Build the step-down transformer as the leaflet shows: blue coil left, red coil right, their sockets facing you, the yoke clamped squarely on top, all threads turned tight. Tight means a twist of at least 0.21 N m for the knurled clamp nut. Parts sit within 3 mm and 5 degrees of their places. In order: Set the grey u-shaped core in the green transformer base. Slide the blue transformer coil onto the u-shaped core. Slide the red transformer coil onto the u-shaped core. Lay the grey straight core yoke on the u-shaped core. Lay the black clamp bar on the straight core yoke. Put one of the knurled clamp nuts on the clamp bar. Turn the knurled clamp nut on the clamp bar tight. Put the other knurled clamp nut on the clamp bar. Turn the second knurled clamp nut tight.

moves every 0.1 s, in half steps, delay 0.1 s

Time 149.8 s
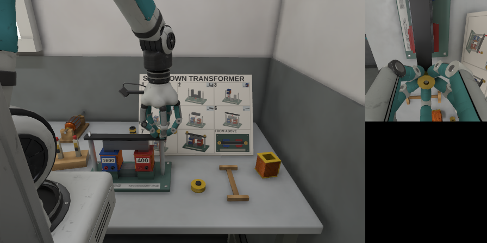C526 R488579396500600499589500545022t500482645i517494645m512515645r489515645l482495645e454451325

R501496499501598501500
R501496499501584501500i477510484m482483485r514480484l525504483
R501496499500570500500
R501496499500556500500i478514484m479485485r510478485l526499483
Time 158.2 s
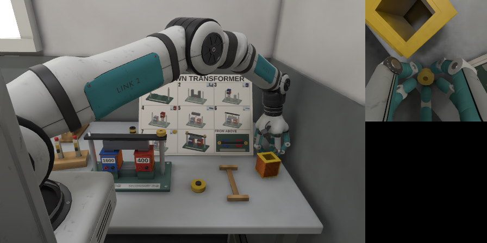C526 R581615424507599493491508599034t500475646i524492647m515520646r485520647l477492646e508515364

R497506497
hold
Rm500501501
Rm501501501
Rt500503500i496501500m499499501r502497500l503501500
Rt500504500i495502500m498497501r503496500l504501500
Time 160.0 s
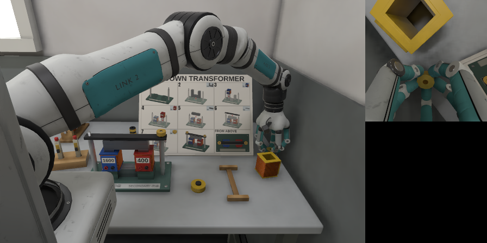C526 R581610424507599493491508599022t500480645i518495645m511515645r489516646l482494645e507512363

R499470499t500509495i486503492m493490494r507487492l514506492
hold
hold
hold
hold
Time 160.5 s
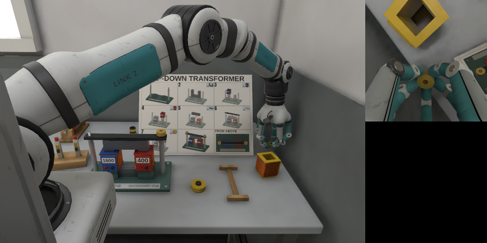C526 R581605424507599493491508599022t500480645i518494645m511515645r489515646l482494645e507509363

R496496498
R494496497
hold
hold
R499492499
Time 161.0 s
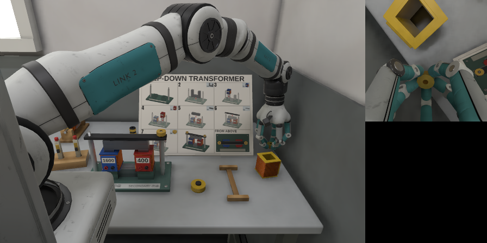C526 R581605424507599493491508599022t500480645i518494645m511515645r489515646l482494645e506509363

R493480498500494500500
R486466497500490500500
R469452493500482500500
R450444489500474500500
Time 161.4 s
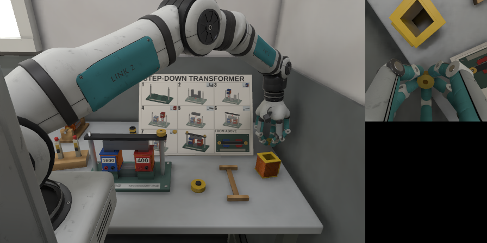C526 R579601424507599493486508599022t500480645i518494645m511515645r489515646l482494645e505505362

R426438484500462500500i485502492r507486492
R409438478500452500500t500510495i484502492m492489493r508485491l515506491
R398442477501446501500
R396450479500442503500t500512494i482504490m491488492r509484490l518507490
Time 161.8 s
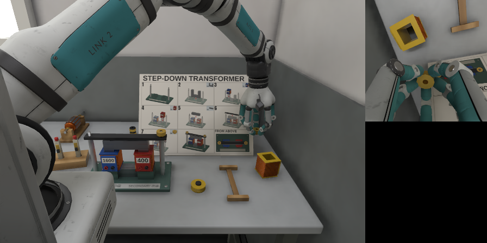C526 R562588420510599496456508590022t500480645i518494645m511515645r489515646l482494645e495485357

R399458479499440501500t500514492i480505488m490486490r510482488l519507488
R403462477499440501500i479505487m489486489r511482487l520507487
R405466479499440501500i480505488m489486490l520507488
R407468479500440503500
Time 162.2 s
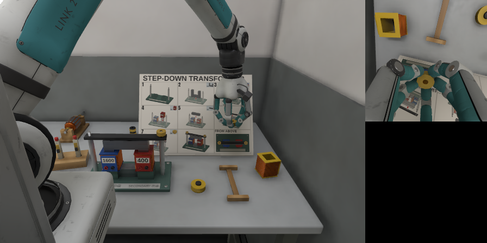C526 R541579416510599500421508561021t500480645i518494645m511514644r489515645l482494645e480468348

R412470481500440503500t500515492i479505487r511481487l520508487
R412472481499440501500
R412476481499440501500
R412476481500440503500
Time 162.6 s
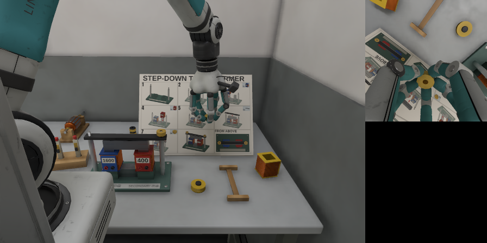C526 R523574413509600504404507525021t500480645i518494645m511514645r489515645l482494645e468459339

R413478482500440503500
R413478479500440500500
R412480481500440500500
R410482479500440503500t500514492i479504488r510482488l520508488
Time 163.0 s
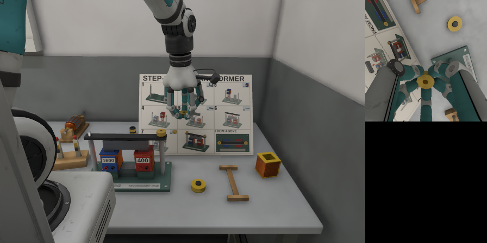C526 R501569408506600508404508474021t500480645i518494645m511514645r489515645l482494645e458453329

R407484479500440503500
R406484480500440503500
R402486479499440501500
R399488479499442501500
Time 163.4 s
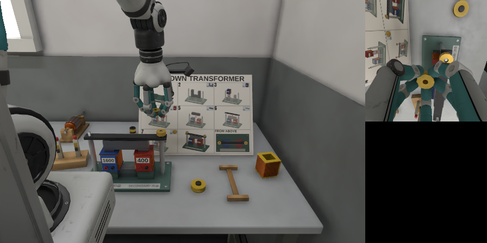C526 R481566404501600509425507434021t500480645i518494645m511514645r489515645l482494645e450450319

R392490477500442503500
R386494477500442503500
R385502475501446501500
R389510477500454503500
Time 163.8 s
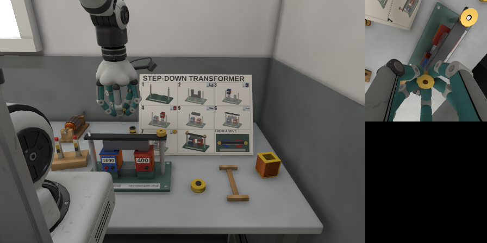C526 R456565399497600508461507408021t500480645i518494645m511514645r489515645l482494645e446449309

R406520480500466503500
R427530486500478503500
R454534491499490501500
R478532496
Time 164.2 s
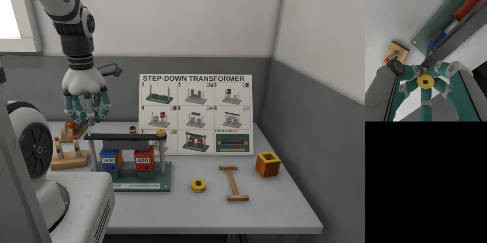C526 R438569395496600508482507402021t500480645i518494645m511514645r489515645l482494645e445449307

R494520497500500503500t500512494i482502491m492489493r507484491l517507490
Rt500510495i485501493m494491495r505487493l514506492
R501498499
Ri485502492
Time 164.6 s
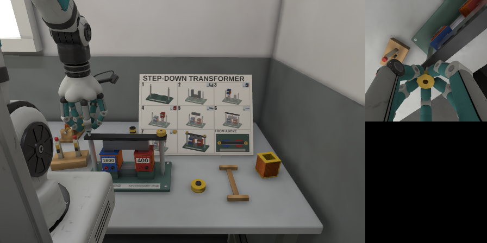C526 R435574395495600507483506402022t500480645i518494646m511514645r489515646l482494645e445449310

Rm494492495
hold
R506500500
Rm493491494r506487492l514505492
hold
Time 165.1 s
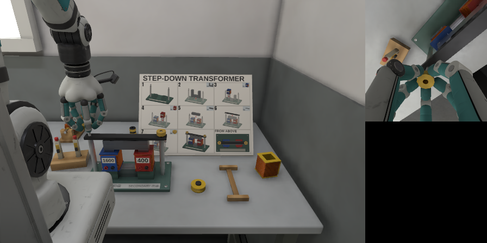C526 R435574395494600507483506402022t500480645i518493646m512515645r489515646l482494645e445449310

Ri484503491r507486492
hold
Rt500511494i483503490m492490493l515506491
R503500500501500499500t500512494r508485491l516506491
R503506497502500496500i482503490m492489493
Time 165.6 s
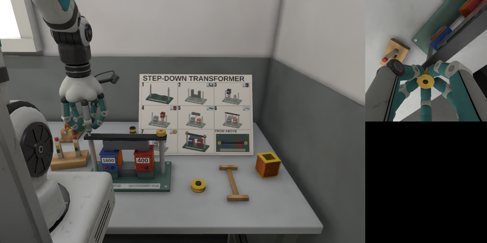C526 R435574395494600507483506402022t500480645i518494646m511515645r489515646l482494645e445449310

R503512497500500494500l517506490
R503514497
R501512499
R501506499
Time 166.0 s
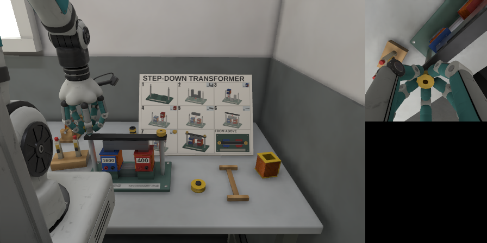C526 R436576395498600508483507402022t500480645i518494646m511514645r489515646l482494645e444449312

Ri483503491m492490493l516506491
hold
hold
R501504499499500501500
R501508499496500501500
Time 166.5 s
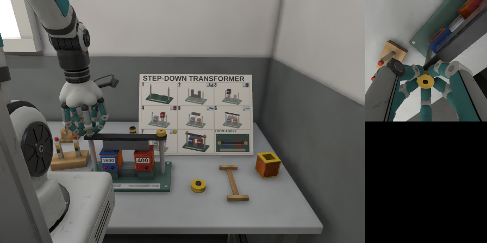C526 R436577395498600508483507402022t500480645i518494646m511515645r489515646l482494645e444449313

R503504500490500498500m493490494r508486492
R501500499487508495500
R501502499489544497500t500512493i482503489m492489492r509485490l517506490
R501502499496580498500
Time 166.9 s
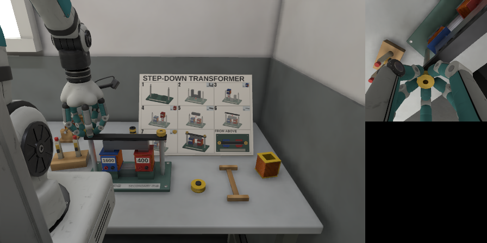C526 R436578395499600502481501402022t500480645i518494646m511515645r489515646l482494645e444449317

R503502497500598500500i483503490m491490493r508485491l516505491
R502500496500604500500t500512493i481504489m490488491r509483489l517505490
R503500497499606501500t500514493i479504488m489486490r510482488l519505489
R503502497500604500500t500514492i479505487m489486489r510481487l520506488
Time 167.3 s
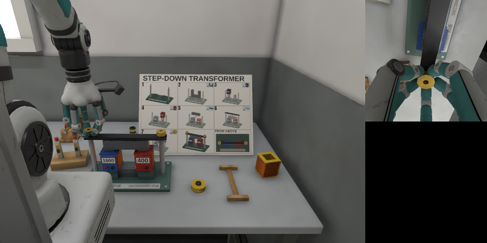C526 R436578395500600500424500435022t500481645i518494645m511515645r489515646l482494645e444449318

R502500496500604500500i478505487m488485489r511481487
R502500496500604500500
R503500497499604501500
R503500497499604501500
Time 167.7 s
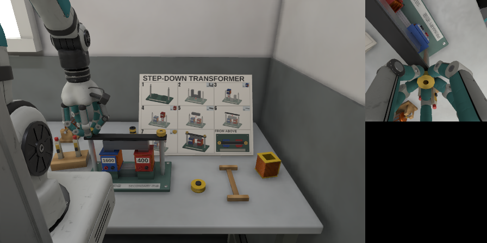C526 R436578395500600501400500498022t500481645i518494645m511515645r489515646l482494645e444449317

R503500497500604500500
R502500496500604500500
R502500496501604501500
R503500497501604501500
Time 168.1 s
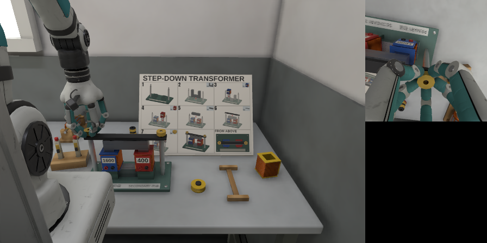C526 R436578395501600500435500576022t500481645i518494645m511515645r489515646l482494645e444449318

R503500497500604500500
R503500497499604501500
R503500497501602501500
R502500496501602501500
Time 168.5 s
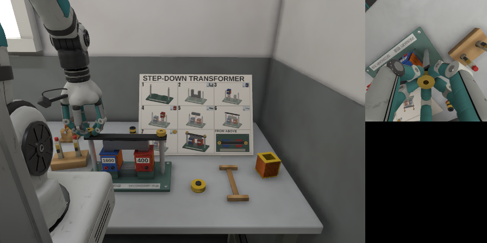C526 R436578395501600500497500600022t500481645i518494645m511515645r489515646l482494645e444450318

R502500496500602500500
R503500497500604500500
R503500497501604501500
R503500497501602501500
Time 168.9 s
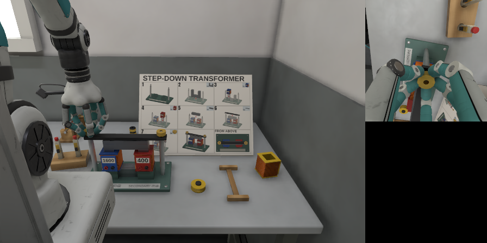C526 R436578395501600500575500566022t500481645i518494646m512515645r489515646l482494645e444450318

R501500499500602500500
R501500499500604500500
R501500499500604500500
R501500499500602500500
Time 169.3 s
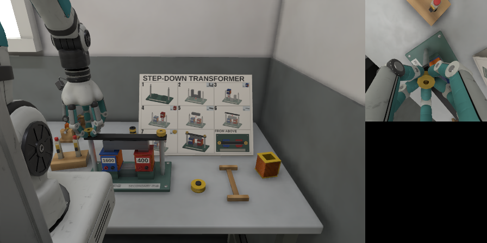C526 R436578395500600499600500494022t500481645i518494646m512515645r489515646l482494645e444450318

R501500499500602500500
R501500499501602499500
R501500499501604499500
R501500499500596500500
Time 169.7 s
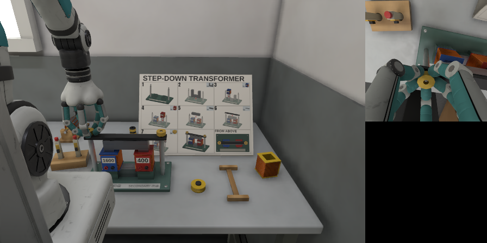C526 R436578395500600499567499426022t500481645i518494646m511515645r489515646l482494645e444450319

R501500499500560500500t501513493i478505486m487486488l519505489
hold
hold
R501500499500500500500
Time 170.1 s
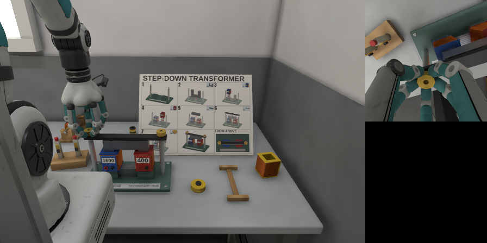C526 R436578395500600499527499404022t500481645i518494646m511515645r489515646l482494645e444450318

Rt500510495i483503490m491489492r509485490l515504492
Rt500503498i494501497m497496497r503495497l505502497
R501500499500498500500t500499500i501500500m500501500r499500500l499500500
R501498499500496500500
R501498499500496500500t500499500m500501500r499500500
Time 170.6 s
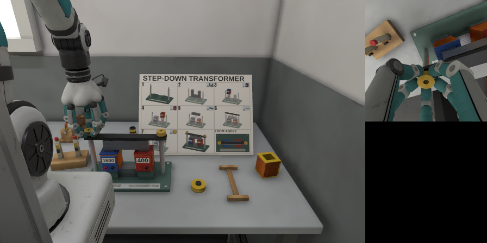C526 R436578395500600500528500404024t500480645i519494646m512516645r488516646l481494645e444450318

R501498499500496500500i500499500r500501500l499500500
R501498499500488500500t500498500i501499500m501501500r499502500l498499500
R501498499500454500500i502499499r499502499
R501498499500416500500r499501499
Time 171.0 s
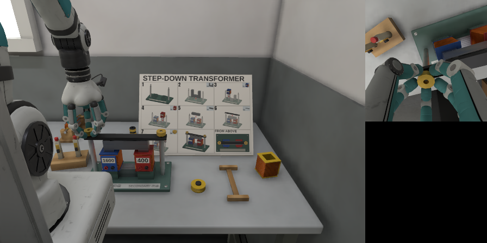C526 R436578395500600499533499406027t500478645i521494646m512517646r488517646l480493645e444450318

R501498499500400500500t500501500
R501498499500396500500i500500501
R501498499500396500500t500499500i502499501m501502500r499502501l498500500
R503498497500396500500t500498501r498502501
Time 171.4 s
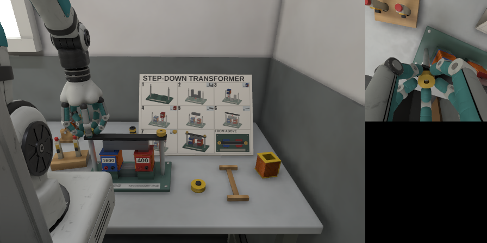C526 R436578395500600499591499457028t500478645i522493646m513518646r487518645l479493645e444450318

R503500497500396500500l498500501
R503500500500396500500t500498501m501502501
R503498500500396500500l499499501
R501498499500396500500t500498500i501500500r500501500
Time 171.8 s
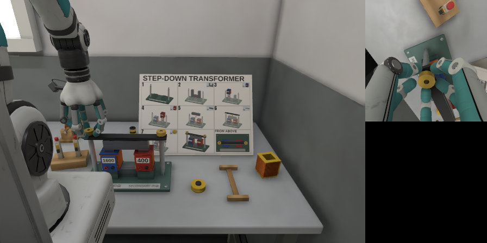C526 R436578395501600500597499525033t500476646i524492646m514520646r485520646l476492646e444449318

R501498499500396500500m501501500l499500500
R501500499500396500500t500499500
R501500499500396500500
R501498499500396500500
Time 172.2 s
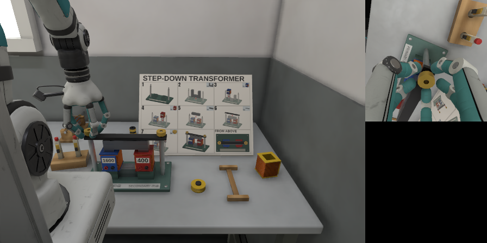C526 R436578395501600500542499591036t500474646i524492646m515521646r485521646l476492646e444449318

R501498499500396500500
R503498497500396500500
R503498500500396500500
R503498500500396500500
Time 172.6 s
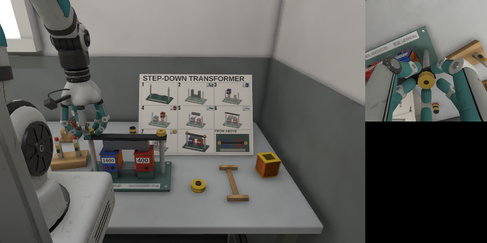C526 R436578395500600501475499597036t500474646i525492646m515521646r485521646l475492646e444449317

R501500499499396499500
R501500499500396500500
R501498499500396500500
R501498499500396500500
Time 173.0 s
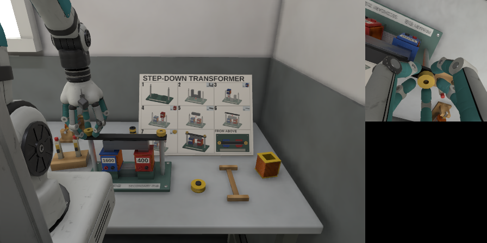C526 R436578395500600500409499542036t500474646i525492646m515521646r485521646l475492646e444449318

R501498499500396500500
R501500499500396500500
R503500497500396500500
R503498497500396500500
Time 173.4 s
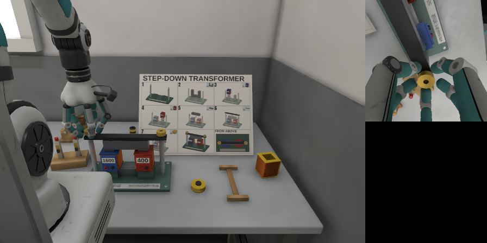C526 R436578395499600500403499474036t500474646i525492646m515521646r485521646l475492646e444449318

R501498499500398500500
R501498499500426500500
R501500499500468500500
hold
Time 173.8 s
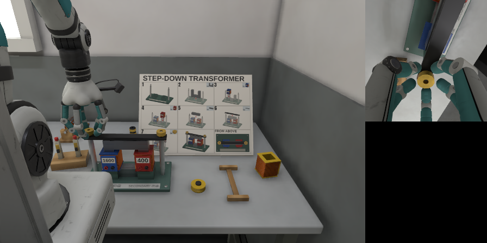C526 R436578395500600499445499417036t500474646i525492646m515521646r485521646l475492646e444450318

hold
R501498499501502501500
Rt500503500i497501500m498497500r502497500l504501500
R503498497500504500500t500504500i496501500
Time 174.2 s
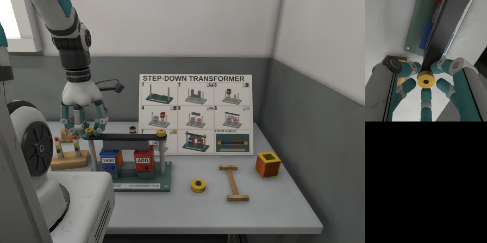C526 R436578395499600500445499417036t500474646i525492646m515521646r485521646l475492646e444450318

Rt500504500m498496500r502496500l504501500
R501500499500506500500t500504500i496501500m498496500r502496500l504501500
R501500499500514500500t500502499i496501498m498497498r502497498l504501498
R501500499500548500500t500510495i485505492m490487492r509487492l516505492
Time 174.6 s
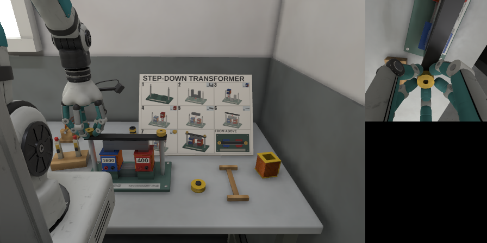C526 R436578395499600500441499419026t500479646i520493646m513517646r488517646l480493647e444449318

R501498499500584500500t500516491i477507486m486481486r514481486l524507485
R501498499500600500500t500517490i477508485m486482486r514480485l524507484
R501498499500604500500t500519488i474509482m484479483r515477482l527509481
R503496497500604500500t500521487i472509480m483478481r516476480l529509479
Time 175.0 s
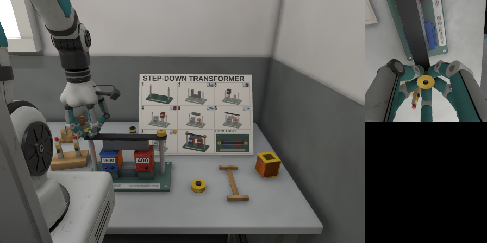C526 R436578395500600500409500459021t500481645i518494645m511514645r490515645l482494645e444450318

R503496497500604500500i471509479m483477480r515475480
R503496497500604500500l529509478
R503496497501604501500
R503496497501604501500i472508480l529509479
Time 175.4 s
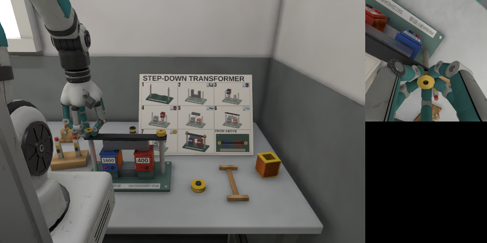C526 R436578395500600500411500545021t500481645i518495645m511514644r490515645l482494645e444450318

R503496497500604500500
R503496497500604500500
R503496497500604500500
R503496497500604500500
